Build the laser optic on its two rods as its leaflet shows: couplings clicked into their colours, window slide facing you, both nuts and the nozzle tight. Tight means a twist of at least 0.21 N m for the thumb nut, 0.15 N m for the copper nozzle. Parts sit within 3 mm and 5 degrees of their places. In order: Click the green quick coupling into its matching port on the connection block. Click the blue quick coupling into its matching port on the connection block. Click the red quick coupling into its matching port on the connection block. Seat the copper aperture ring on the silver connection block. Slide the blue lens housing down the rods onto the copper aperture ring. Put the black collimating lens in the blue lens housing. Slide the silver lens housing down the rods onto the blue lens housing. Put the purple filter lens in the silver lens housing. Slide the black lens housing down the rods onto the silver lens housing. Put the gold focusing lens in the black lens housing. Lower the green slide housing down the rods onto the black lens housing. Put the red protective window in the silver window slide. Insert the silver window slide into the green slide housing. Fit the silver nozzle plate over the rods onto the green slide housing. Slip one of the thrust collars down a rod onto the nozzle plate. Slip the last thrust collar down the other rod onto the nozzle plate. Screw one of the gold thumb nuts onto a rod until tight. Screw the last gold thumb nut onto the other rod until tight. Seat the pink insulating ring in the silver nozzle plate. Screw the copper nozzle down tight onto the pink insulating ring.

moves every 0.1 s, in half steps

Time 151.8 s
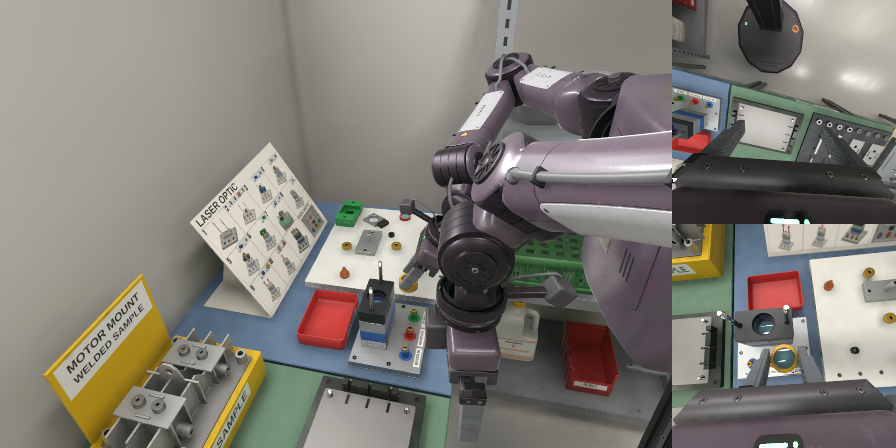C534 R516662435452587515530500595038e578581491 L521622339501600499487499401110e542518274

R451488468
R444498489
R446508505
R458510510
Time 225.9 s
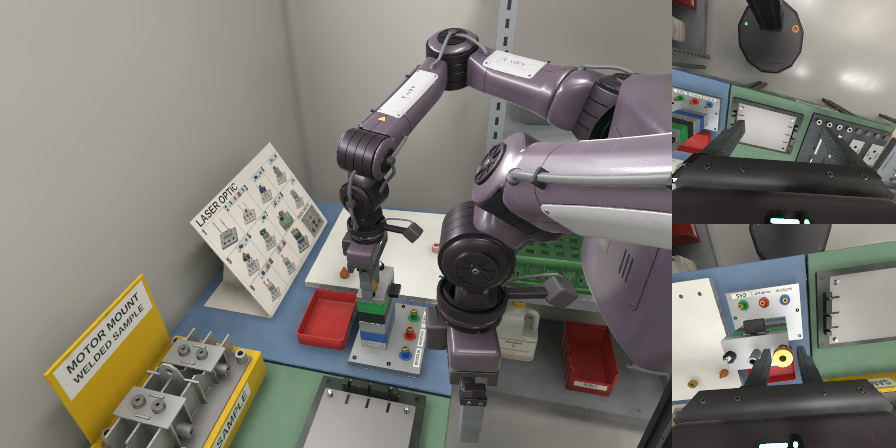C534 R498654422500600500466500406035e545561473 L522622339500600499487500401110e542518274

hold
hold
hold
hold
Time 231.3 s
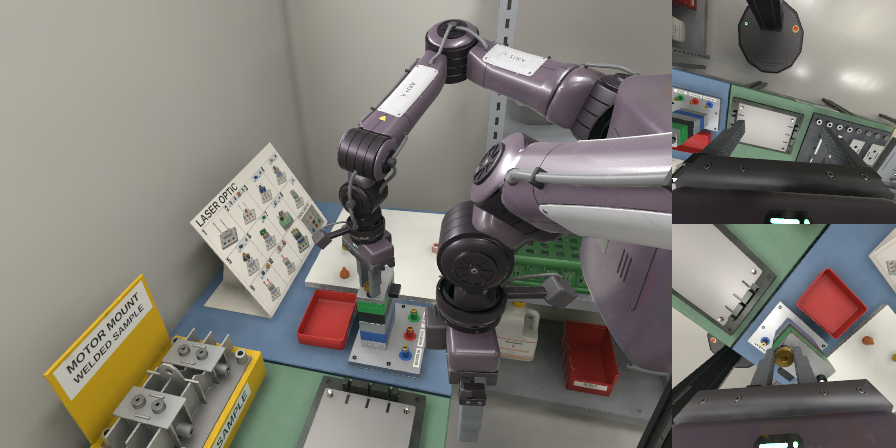C534 R498654422500600500462500592026e545557472 L521622339501600499487500401110e542518273

R506498497500608500500
R506498497500608500500e496512499
R505498494500608500500e494498495
R505498494500608500500e494500495
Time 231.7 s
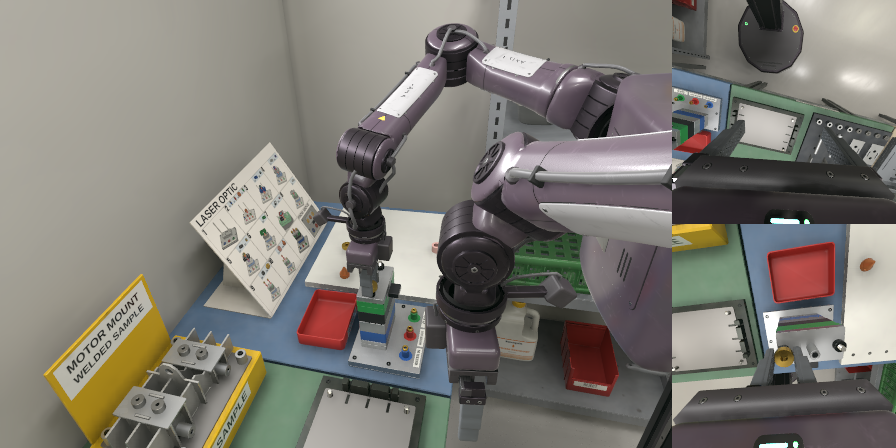C534 R498654423500600500542500591026e545559473 L522622339501600499487499401110e542518274

R505498494500608500500e494504495
R505498494500608500500e496500496
R505498494500608500500e494500495
R504498493500608500500e494502495
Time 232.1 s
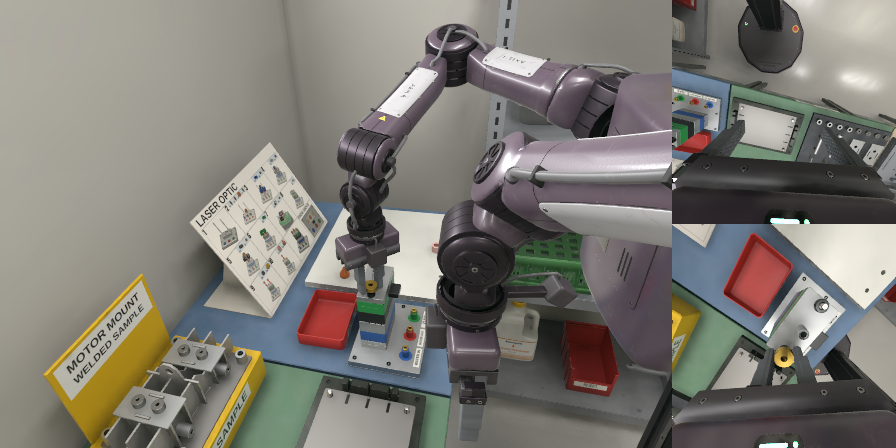C534 R498654423500600501595500531026e545559473 L522622339501600499487499401110e542517274

R504498493499608499500e496498496
R504498493499608499500e496500496
R503498491500608500500e494502495
R503498491500608500500e496498496
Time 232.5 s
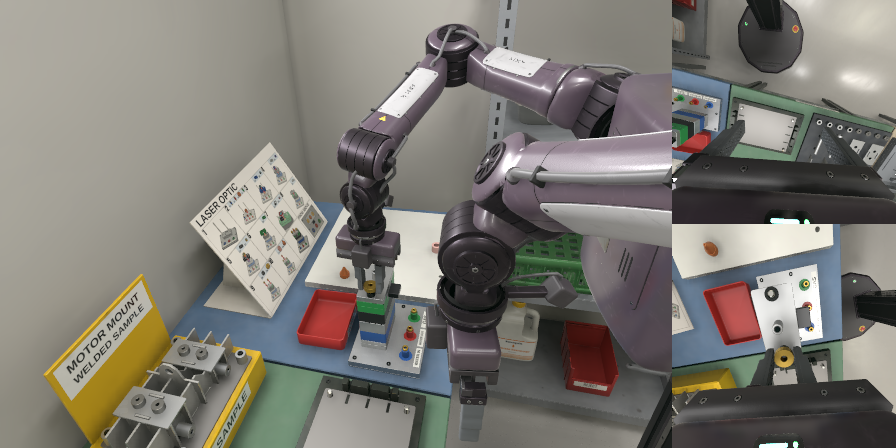C534 R498654423500600501592500461026e545559472 L522622339501600499487499401110e542518274

R501498493499608501500e497502497
R501498493499608501500e497504497
R501498493499608501500e497500497
R500498494499608501500e497500497
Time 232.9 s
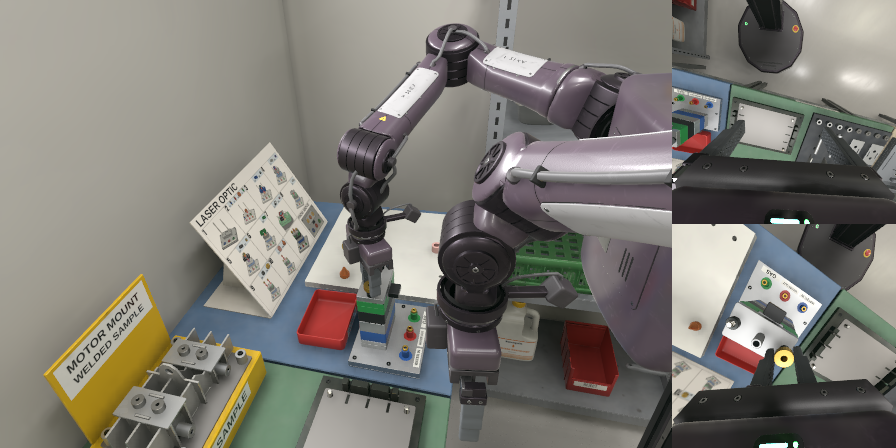C534 R499654423500600500524500403026e545559472 L522622339500600499487499401110e542518274

R500498494499608501500
R500498494499600501510
R500498494500562500509
R498498496500522500500
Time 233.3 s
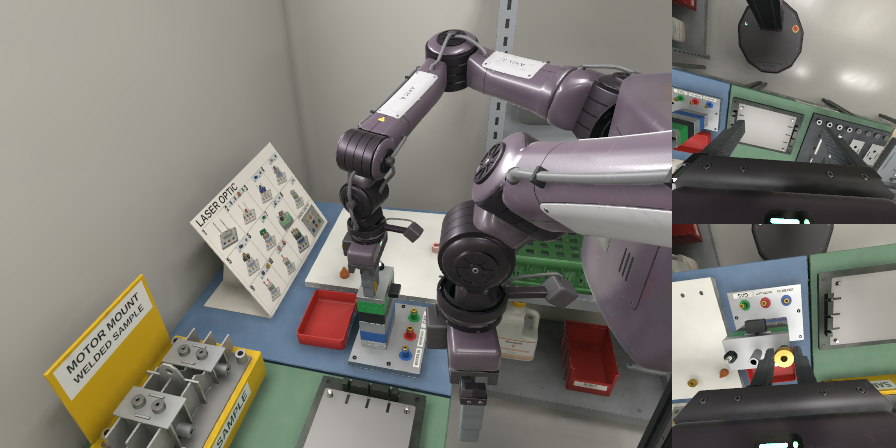C534 R499654422501600500466500406026e545562473 L522622339500600499487499401110e542517274

hold
hold
hold
hold
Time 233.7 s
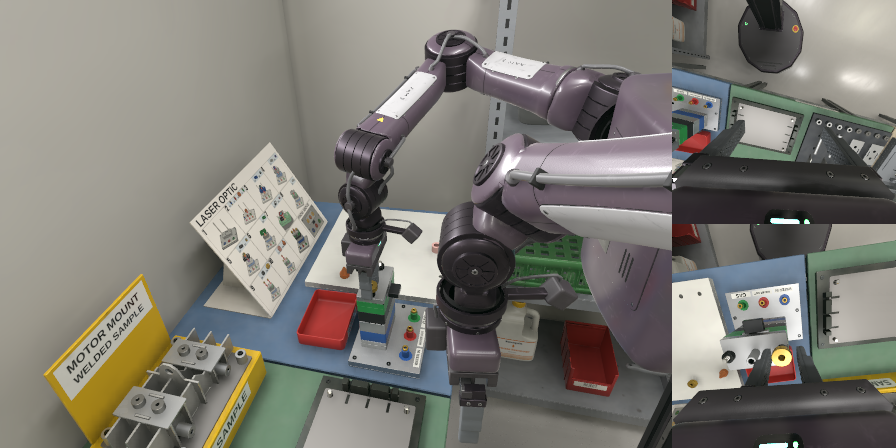C534 R498654422501600500466500406035e545562473 L521622338501600500487500401110e542517274

hold
hold
hold
R504500501
hold
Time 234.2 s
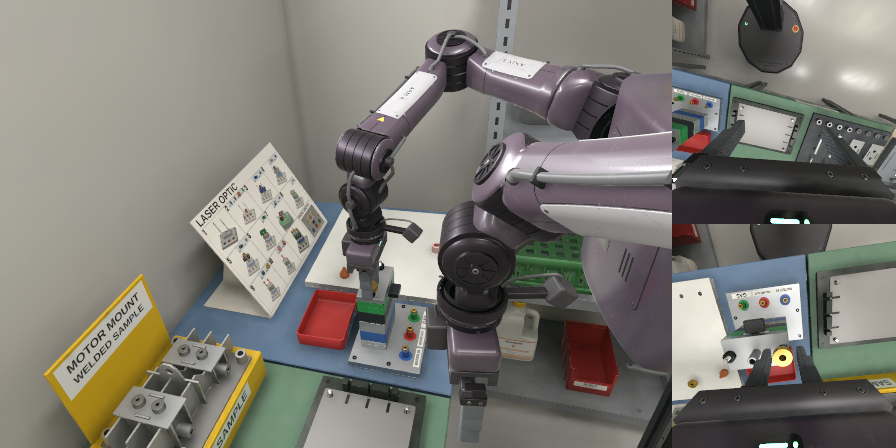C534 R498654422501600500466500406035e545562473 L522622339500600500487500401110e542517274

hold
hold
R503498497500456500500e496488493
R503498497499410501500
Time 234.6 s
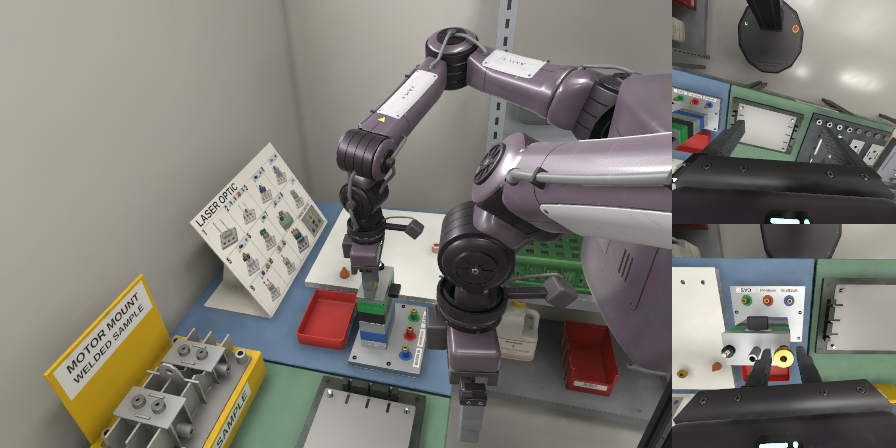C534 R498654422501600500489500401035e545561473 L522622339501600499487500401110e542518274

R501498499499392501500
R503498500500392500500e494480489
R503498500500392500500
R501498499501392501500
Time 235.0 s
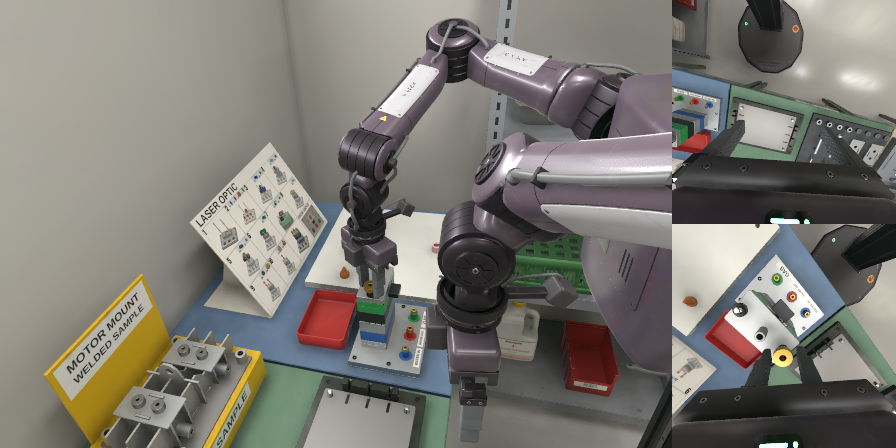C534 R498654422501600500565499424035e545557472 L522622339500600500487500401110e542518274

R501498499501392501500e494482489
R503498500500392500500
R503498500500392500500
R503500500500392500500e495480487
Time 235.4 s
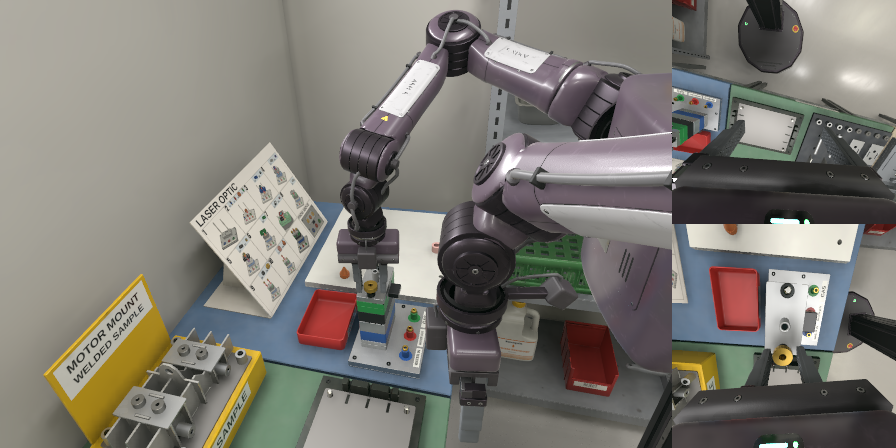C534 R499654422500600500600500496035e545553470 L522622339501600499487500401110e542517274

R501498499500392500500
R501498499500390500500e497496494
R503498500500392500500
R503500500500392500500
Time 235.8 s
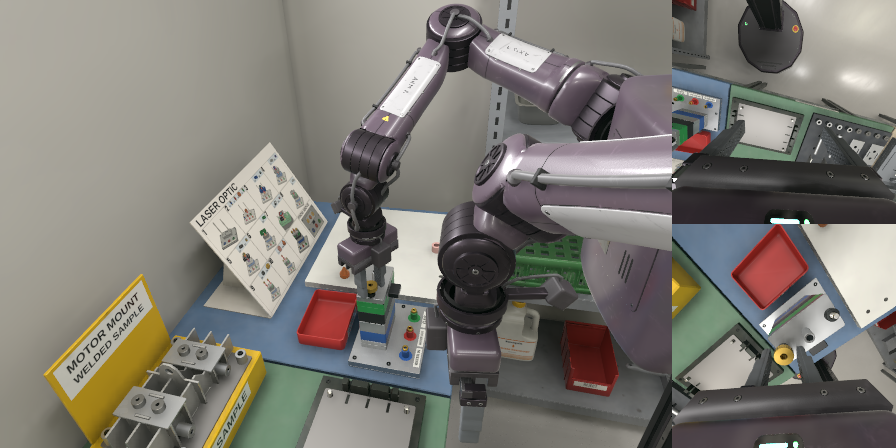C534 R498654422500600500571500570035e545551469 L522622339500600500487500401110e542518274

R501498499500392500500e497502500
R501498499499392501500
R503500500499392501500e500502500
R503498500500390500500e497502497
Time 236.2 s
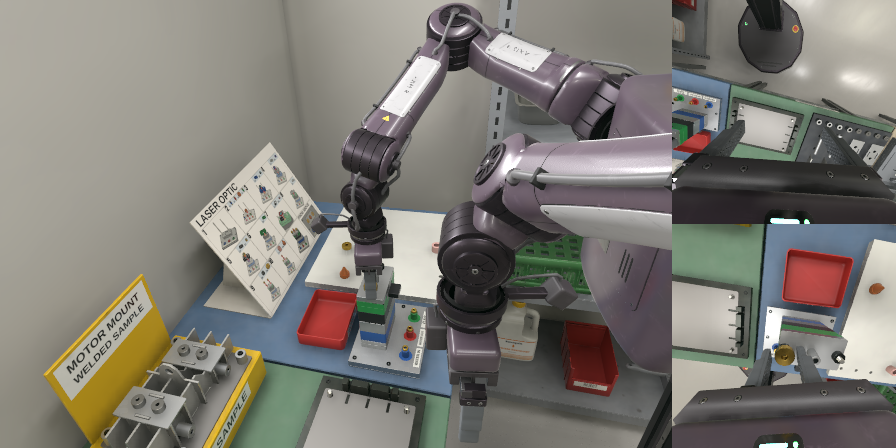C534 R498655422500600500496500600035e545550469 L522622339501600499487500401110e542518274

R503498500500392500500
R501498499500392500500e497504500
R501498499500392500500
R503500500500392500500e497506500
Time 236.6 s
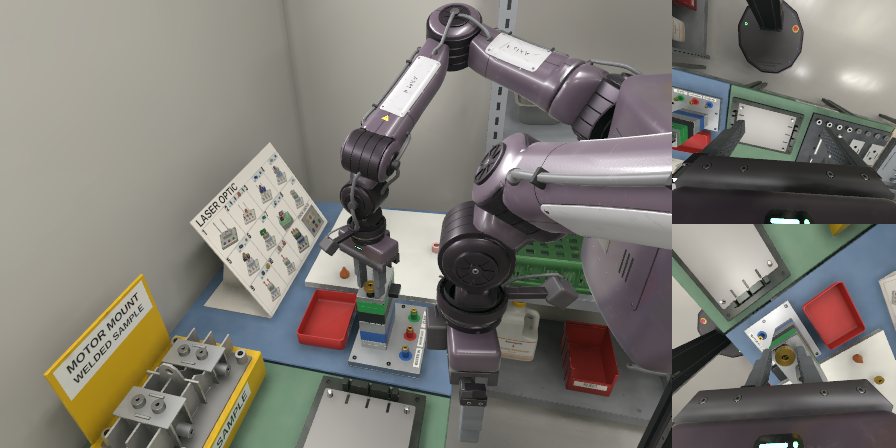C534 R498654422500600500432500573035e545550469 L522622339500600500487500401110e542518274

R503498500500392500500
R503498500500392500500e499498499
R501498499499390501500e497504497
R501500499500390500500
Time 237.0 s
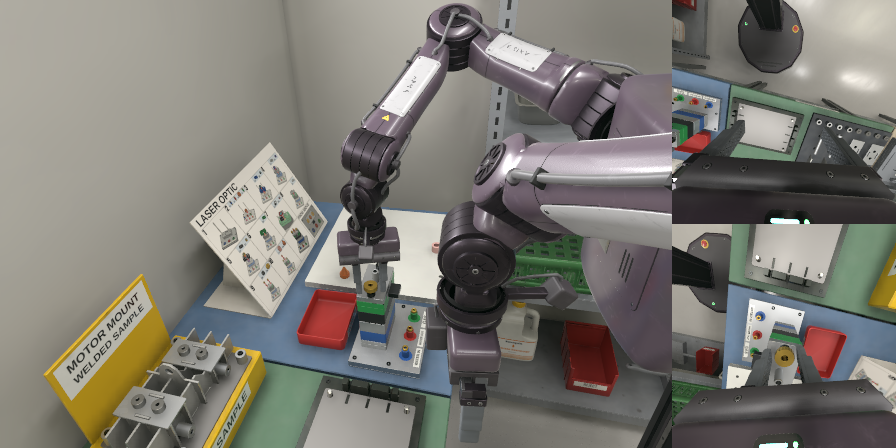C534 R498654422500600500401500488035e545550469 L522622339501600499487500401110e542518274

R503500500500392500500
R501498499500400500500
R503498500500438500500
R503498500500478500500
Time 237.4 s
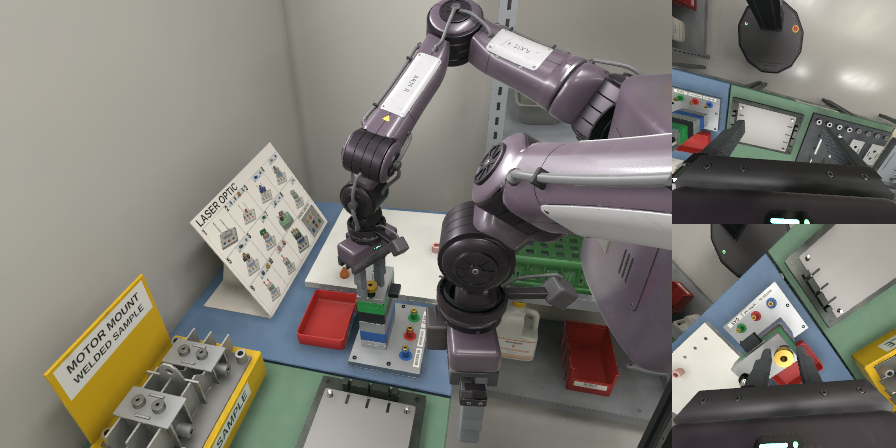C534 R498655422500600500424500436035e544548468 L522622339500600500487500401110e542518274

hold
R503498500500500500465
hold
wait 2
R501498499
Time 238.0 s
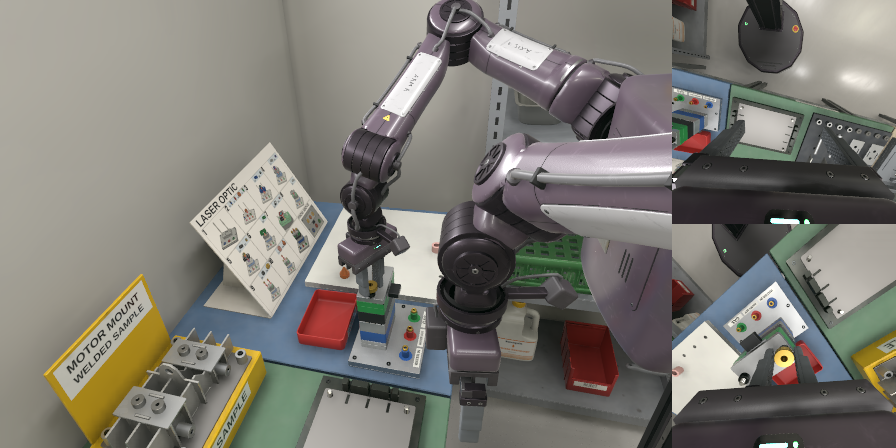C534 R498654422500600500424500435026e545548468 L522622339501600499487500401110e542518274

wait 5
R501498499
hold
hold
R501498499500546500500
R501498499500592500500
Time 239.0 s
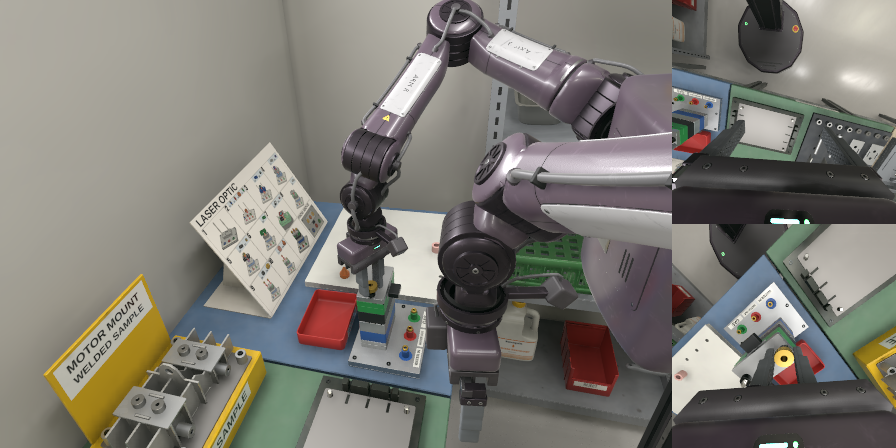C534 R498654422500600500421500439026e545549468 L522622339500600499487500401110e542518274

R501498499500608500500
R501498499500608500500
R501498499500608500500e497514503
R503498497501608501500
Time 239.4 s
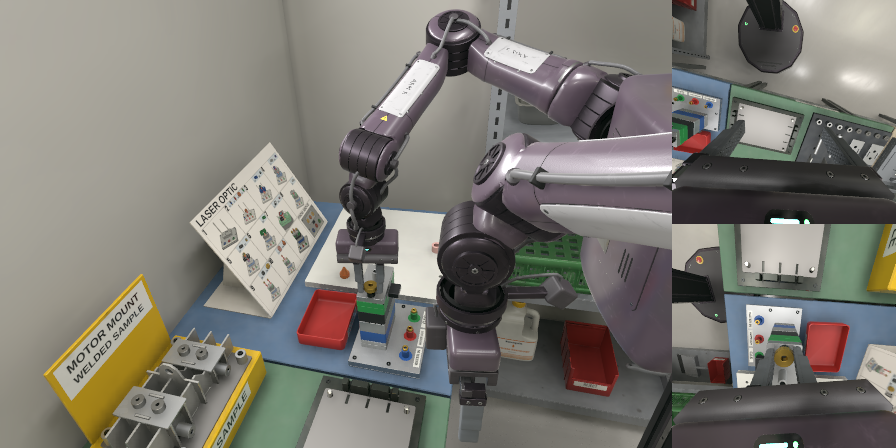C534 R498654422500600500403500525026e545553470 L522622339501600499487500401110e542518274

R504498498501608501500
R504498498500608500500
R504498498500610500500
R506498497500610500500
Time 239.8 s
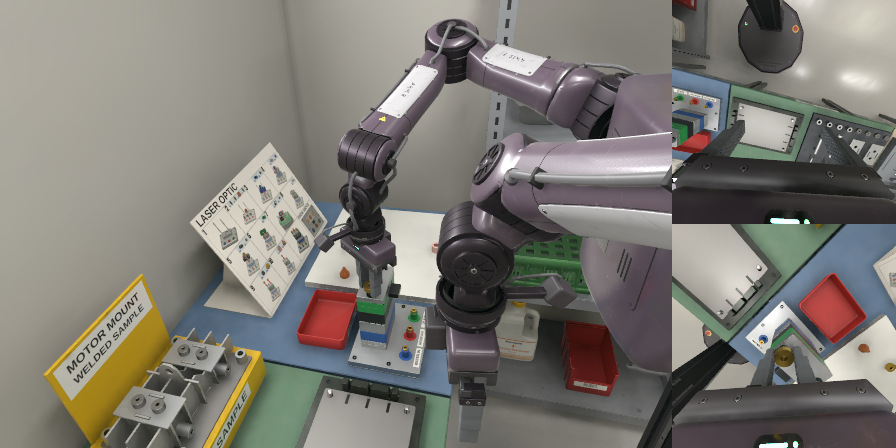C534 R498654422500600500453500588026e545557472 L521622339501600499487500401110e542518274

R506498497500608500500e497512500
R506498497500606500500
R506498497500608500500e497498497
R505498494500608500500
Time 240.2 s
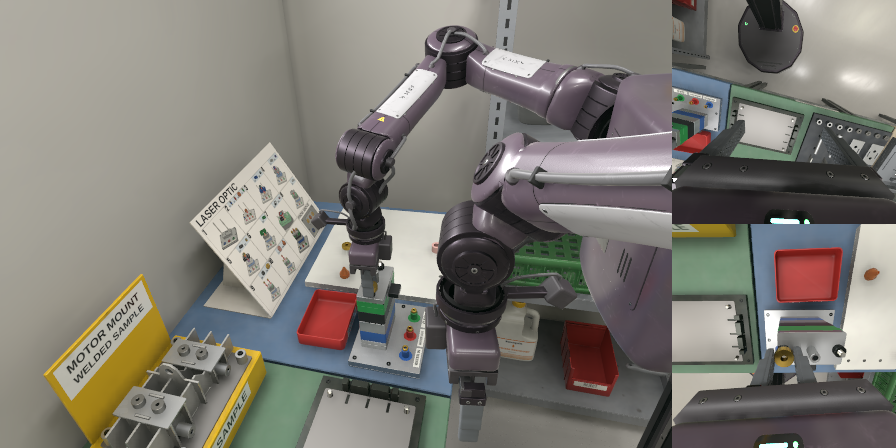C534 R498655423500600500532500595026e545559473 L521622339500600499487499401110e542518274

R505498494500608500500e496502496
R505498494500608500500e494492492
R505498494500608500500e497498497
R504498493500608500500e497508500
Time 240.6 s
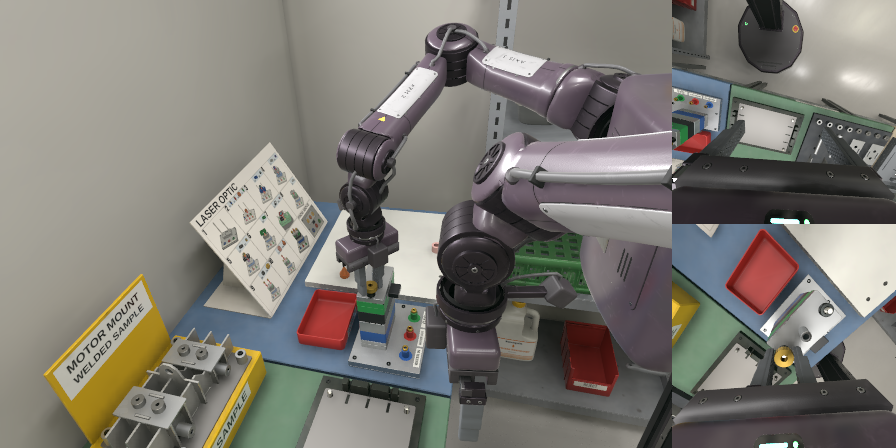C534 R498655423500600500587500550026e545559473 L522622339501600499487499401110e542518274

R504498493500608500500e496498496
R504498493500608500500e496498496
R504498493500608500500e497508500
R503498491499608501500e497498497
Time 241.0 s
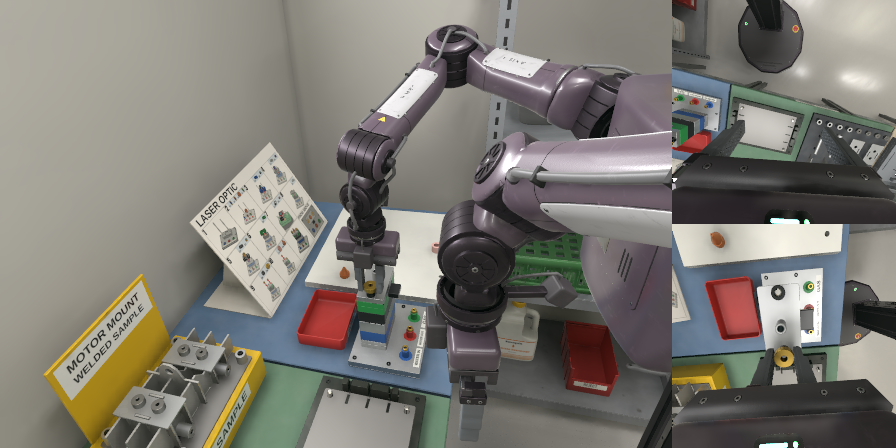C534 R498655423500600501592500460026e545560473 L522622339500600499487499401110e542518274

R501498493499608501500e497498497
R501498493499606501500
R501498493500608500500e497498497
R500498494500608500500e496490493
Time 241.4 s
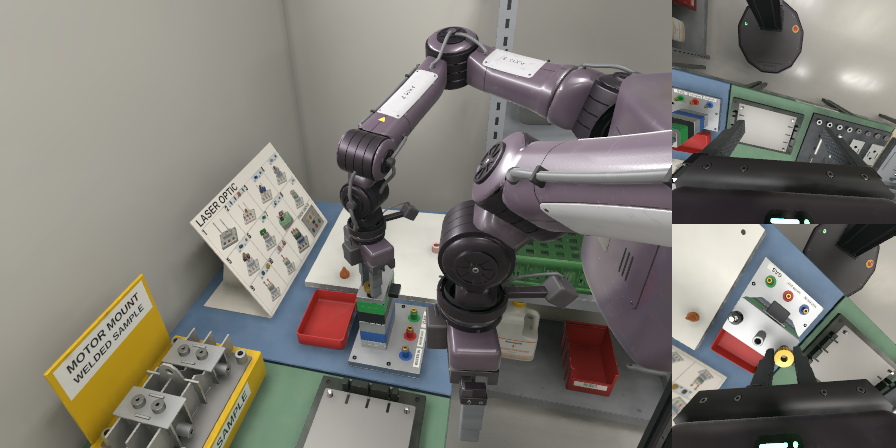C534 R498655423501600500543500410026e545560473 L522622339500600499487499401110e542517274

R500498494500608500500
R500498494500602500510
R501498496499562501509
R501498496500522503500
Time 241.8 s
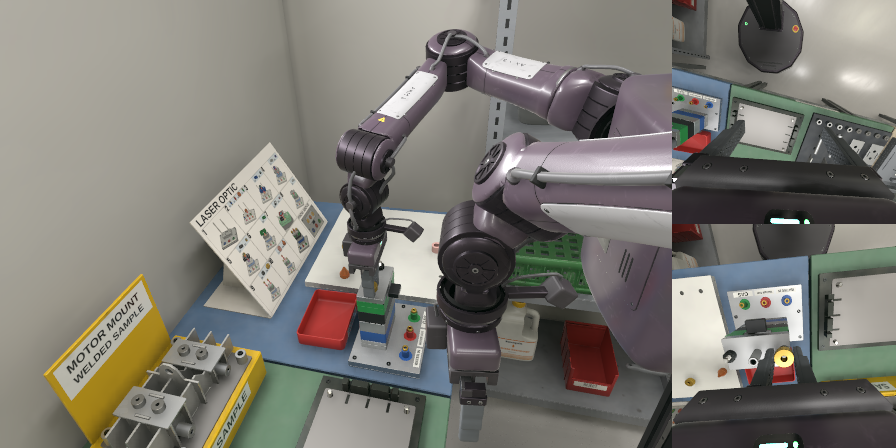C534 R498655422500600500467500405026e546562473 L522622339500600499487500401110e542518274

hold
hold
hold
hold
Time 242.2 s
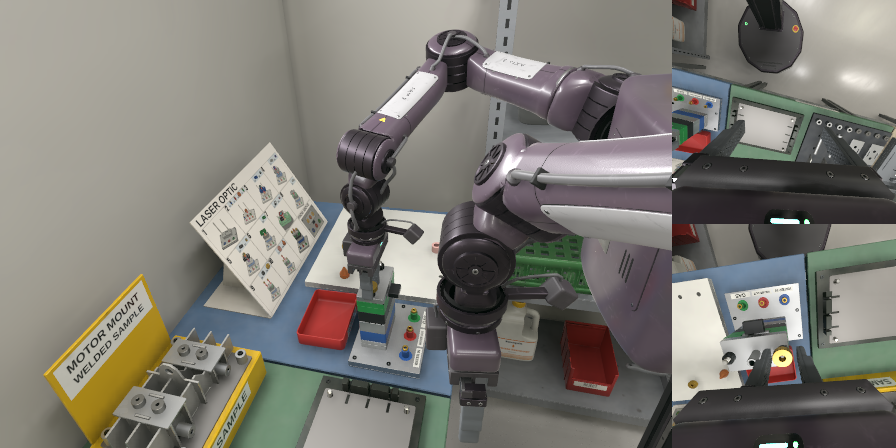C534 R498655422500600500466500406035e545562473 L522622338500600500487500401110e542518274

hold
hold
R501498499500454500500e494488492
R501498499500408500500
R501498499500392500500
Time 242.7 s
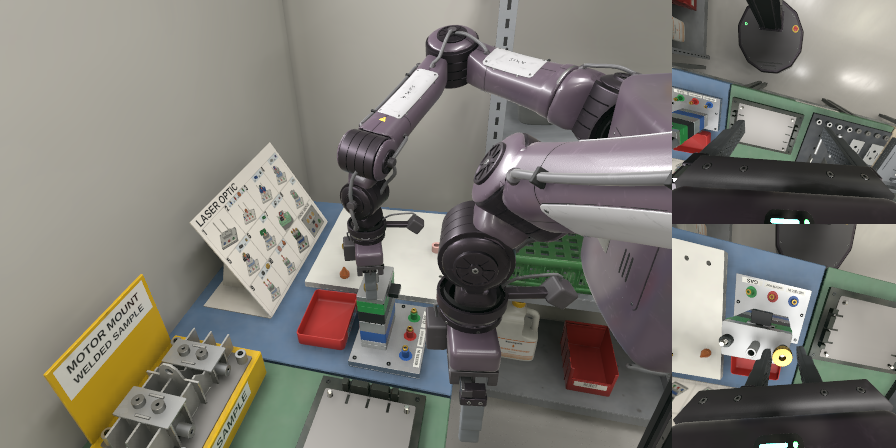C534 R498655422500600500509500400035e545560473 L522622339500600499487500401110e542517274

R503500500500392500500e494482489
R503500500500392500500
R503498500500392500500
R503498500500392500500e495484490
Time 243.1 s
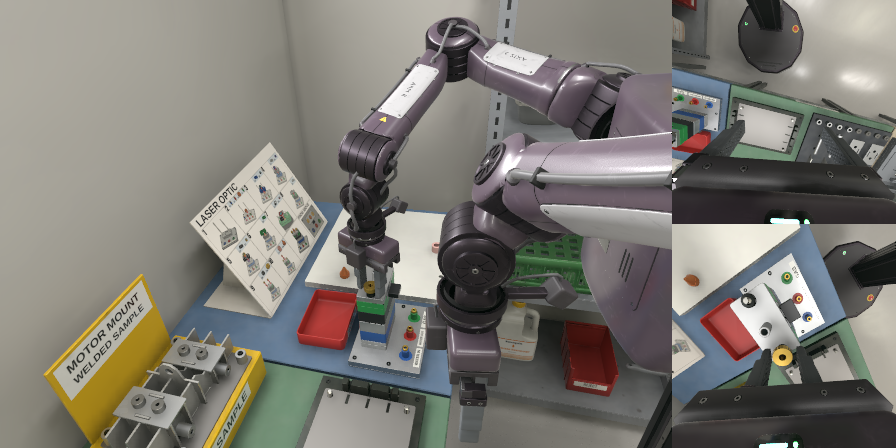C534 R498655422500600500579499439035e545556472 L522622339501600499487500401110e542517274

R501498499501392501500
R501498499501392501500e494478486
R503498500500392500500
R503498500500392500500
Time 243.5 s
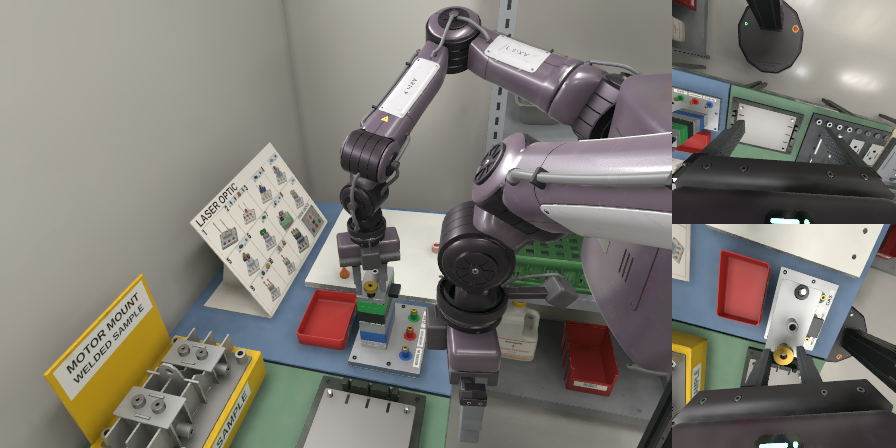C534 R498655422500600500600500506035e544552469 L522622339500600499487500401110e542517274

R501498499500392500500e497496494
R501498499500392500500
R503498500500392500500e497500497
R503498500500390500500e499504501
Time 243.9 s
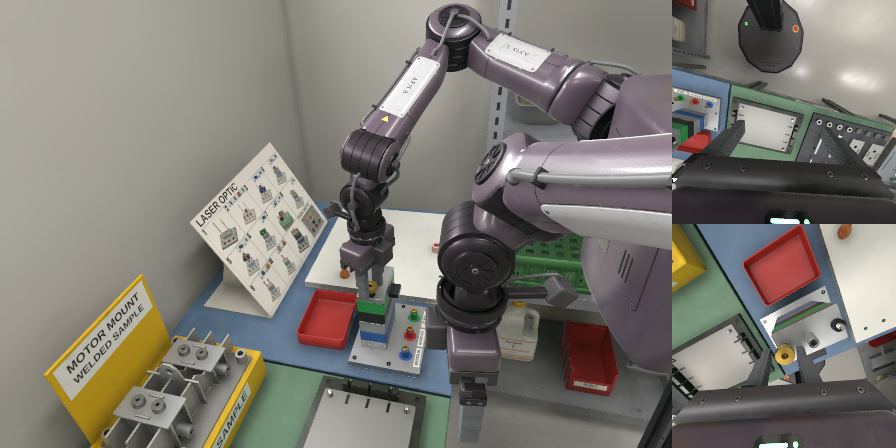C534 R498654422500600500555500584035e544550469 L522622339500600500487500401110e542518274

R503500500500390500500
R503500500500392500500e497500497
R501498499499392501500
R501498499499392501500e499506501
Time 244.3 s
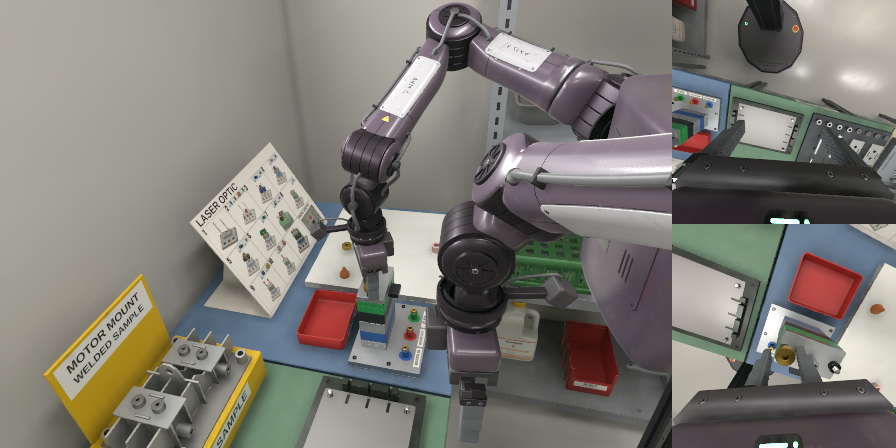C534 R498655422500600500476500597035e545550469 L522622339500600500487500401110e542518274

R501498499500392500500
R503500500500392500500
R501498499500392500500e499506501
R503498500500392500500
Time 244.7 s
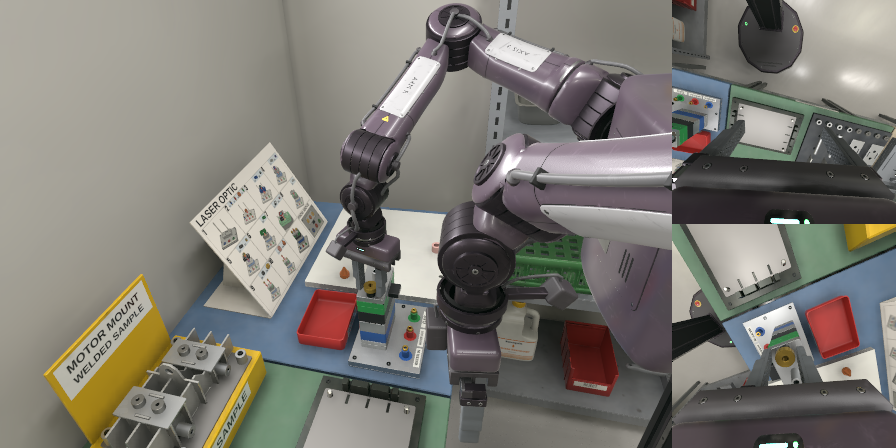C534 R498655422500600500413500549035e544550469 L522622338501600499487500401110e542518274

R503498500500392500500e499506501
R503498500500392500500
R503500500500392500500
R501498499500390500500
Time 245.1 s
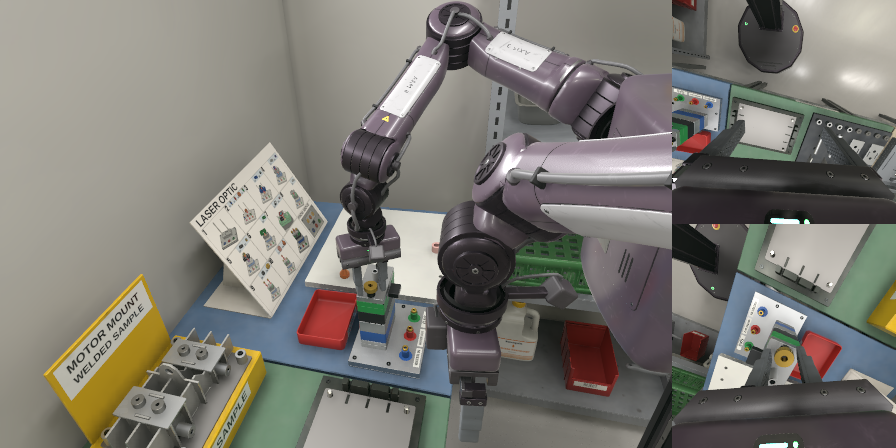C534 R498655422500600500402500479035e544550468 L522622339500600499487500401110e542518274

R501498499500400500500
R501498499500438500500
R503498500500478500500
R503498500
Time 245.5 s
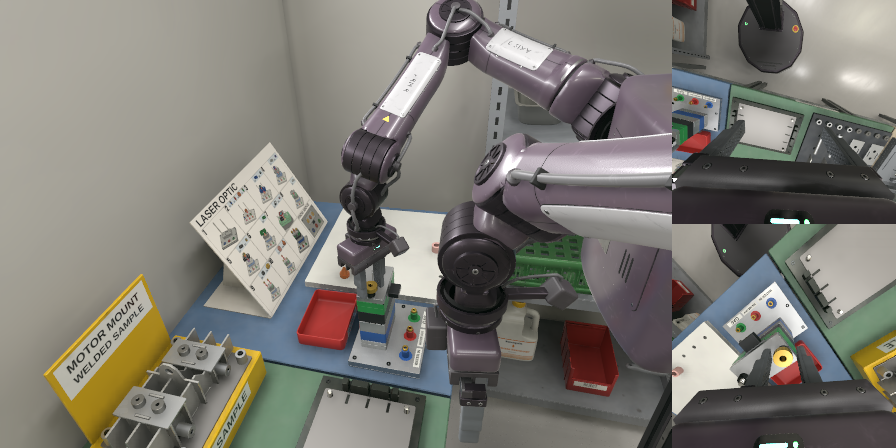C534 R498655422500600500424500435035e544547467 L522622339501600500487500401110e542518274

R503500500500500500465
hold
hold
hold
hold
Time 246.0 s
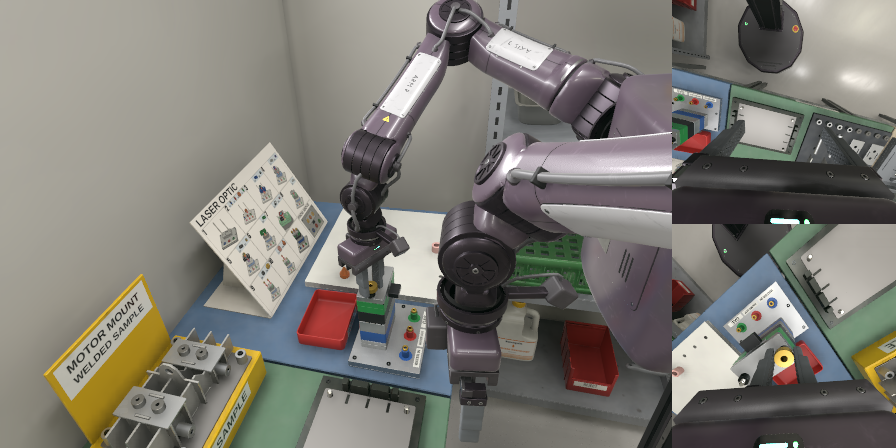C534 R498655422501600500424501435026e544547467 L522622339500600499487500401110e542518274

hold
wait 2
R501498499499546501500
R501498499499592501500
R501498499499608501500
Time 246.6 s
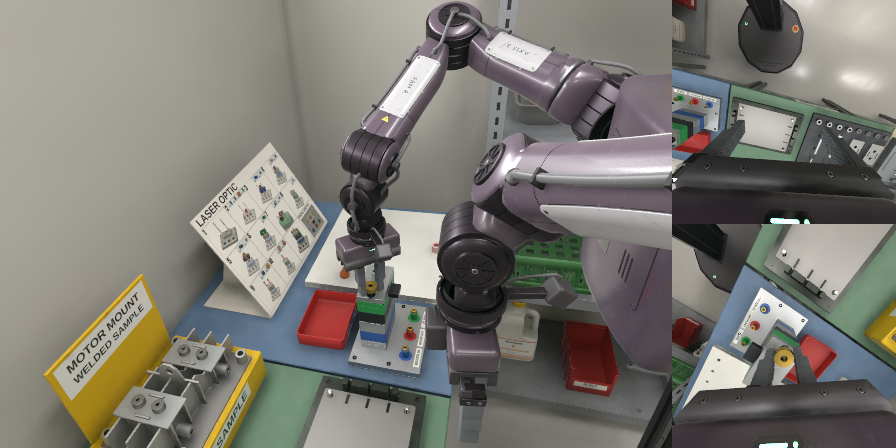C534 R498655422501600500407500465026e544550468 L521622339501600499487500401110e542518274

R501498499501608501500
R501498499501608501500
R503498497499608501500e500516506
R504498498499608501500
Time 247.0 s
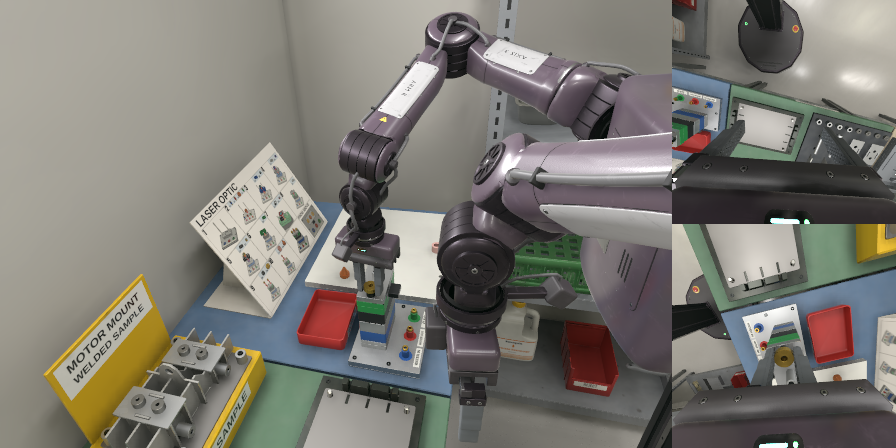C534 R498655422500600500415500553026e545554471 L521622339501600499487500401110e542518274

R504498498500608500500
R504498498500608500500
R506498497500608500500
R506498497500610500500e496512499
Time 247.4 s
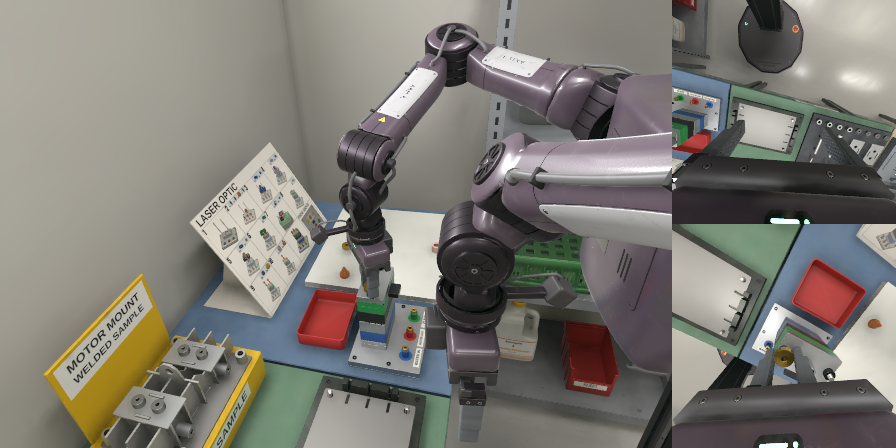C534 R498655422500600500471500596026e545559472 L521622339501600499487500401110e542518273

R506498497500608500500
R507498496500608500500e496500496
R507498496500608500500e496500496
R505498494500608500500e494504495
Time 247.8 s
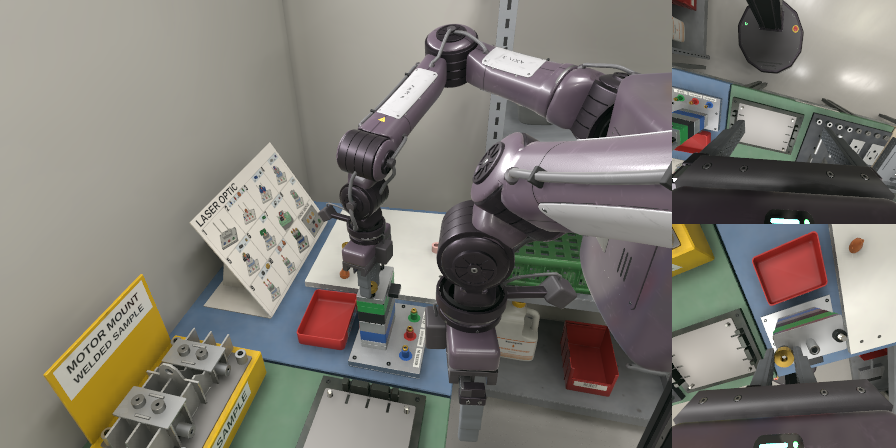C534 R498655423500600500560500580026e545559473 L521622339501600499487499401110e542517274

R505498494500608500500e496500496
R505498494500608500500e496498496
R505498494499608499500e494506495
R504498493499608499500e496500496
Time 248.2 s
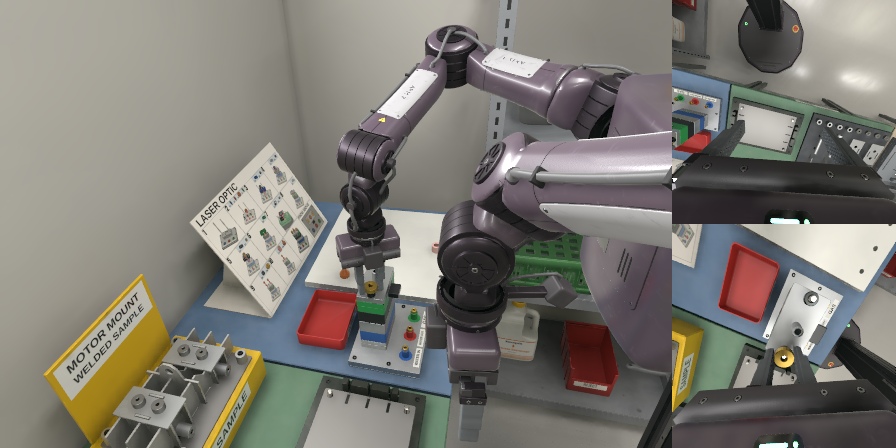C534 R498655423500600501598500521026e545560473 L522622339500600499487499401110e542518274

R504498493500608500500e494498495
R504498493500608500500e497508500
R503498491500608500500e496500496
R501498493499608501500e496492493
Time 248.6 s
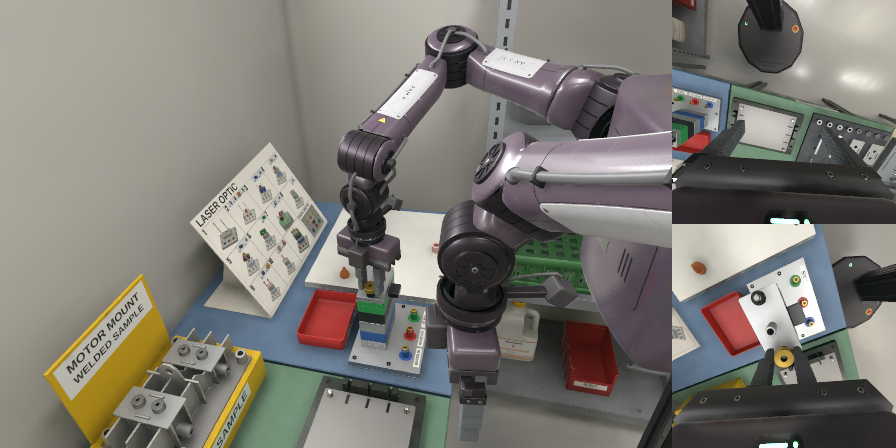C534 R498655423500600501575500434026e545560472 L522622339500600499487499401110e542518274

R501498493499606501500
R501498493499608501500e497502497
R500498494499608501500e499498499
R500498494499608501500
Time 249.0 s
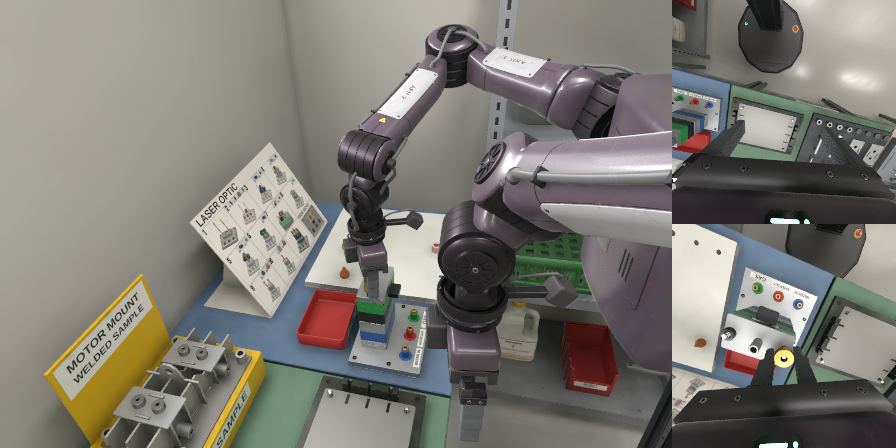C534 R499655422501600500504500400026e545559472 L522622339500600499487499401110e542518274

R500498494499600501510e499512501
R500498494499562501509
R500498497500522500500
hold
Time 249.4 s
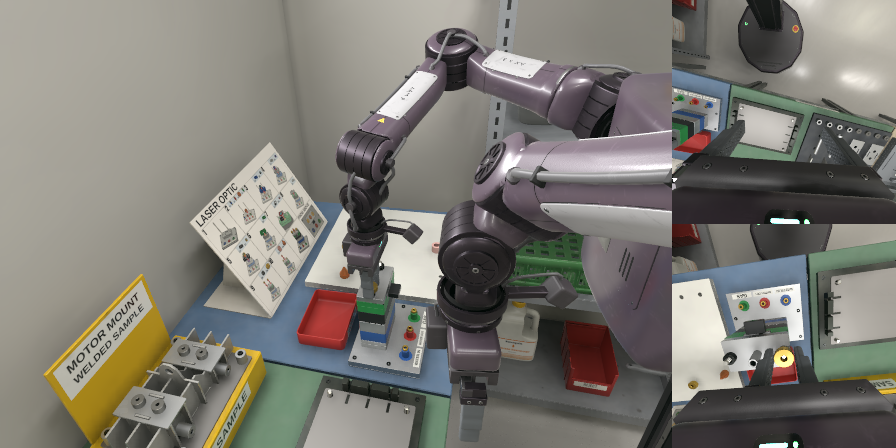C534 R498655422501600500466500406028e545561473 L522622339500600499487499401110e542517274

hold
R503498497
hold
hold
hold
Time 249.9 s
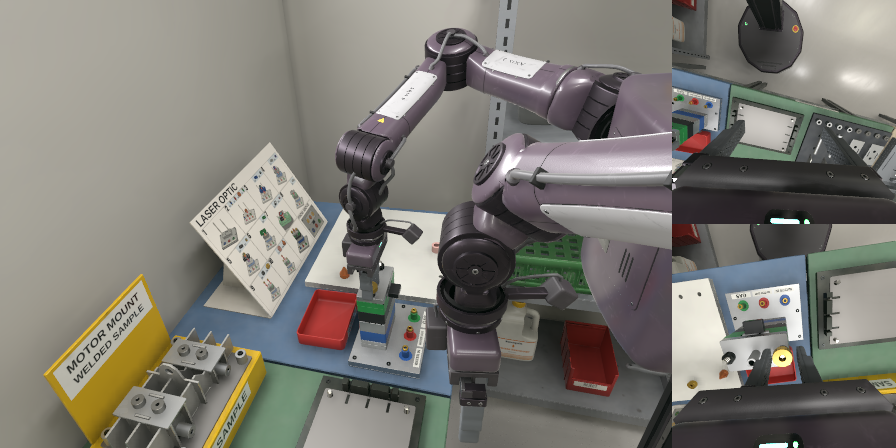C534 R498655422501600500466500406035e545561473 L522622339500600499487500401110e542517274

hold
R501500499499454501500
R501500499499408501500
R503498500501394501500e494482489
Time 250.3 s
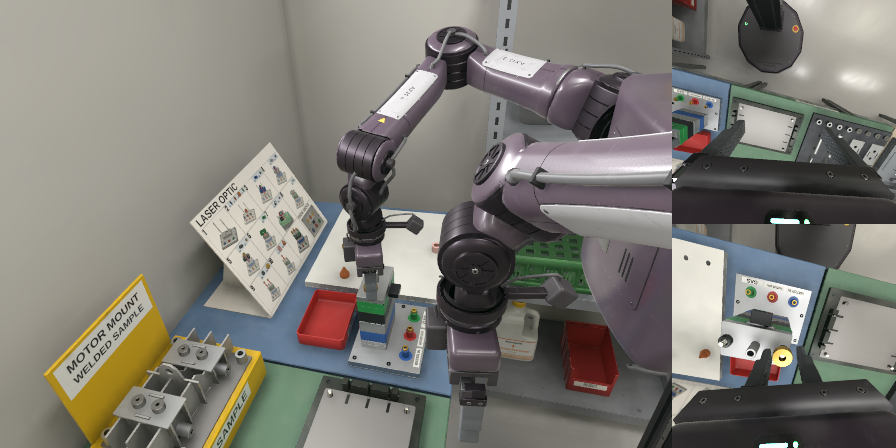C534 R498655422500600499510499400035e545560473 L522622339501600499487500401110e542517274

R503496500501392501500
R503498500500392500500
R503500500500392500500e495482490
R501498499500392500500
